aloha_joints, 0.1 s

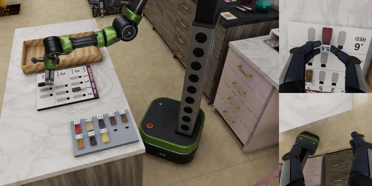R joints 2 39 52 36 -108 66, 663 -178 98, 2 1 -100, 47 -88 0, 126, tips 0 -75 146, 12 74 147, -12 74 147. L joints 46 25 68 38 -82 76, 545 614 65, 19 25 -95, 66 -75 -7, 22, tips 0 19 145, 12 -19 146, -12 -19 146. Torso joints 771. Base. Camera -258 1334 845, 29 -69 -67, -92 -38 0
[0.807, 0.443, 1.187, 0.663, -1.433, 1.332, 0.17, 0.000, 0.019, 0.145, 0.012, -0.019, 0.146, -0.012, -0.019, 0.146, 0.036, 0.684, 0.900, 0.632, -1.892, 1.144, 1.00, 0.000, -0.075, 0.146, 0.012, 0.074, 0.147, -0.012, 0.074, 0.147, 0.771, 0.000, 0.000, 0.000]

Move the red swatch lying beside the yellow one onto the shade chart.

[0.808, 0.445, 1.171, 0.666, -1.421, 1.321, 0.05, 0.000, 0.012, 0.143, 0.012, -0.013, 0.144, -0.012, -0.013, 0.144, 0.036, 0.684, 0.898, 0.632, -1.892, 1.144, 1.00, 0.000, -0.075, 0.146, 0.012, 0.074, 0.147, -0.012, 0.074, 0.147, 0.771, 0.000, 0.000, -0.001]
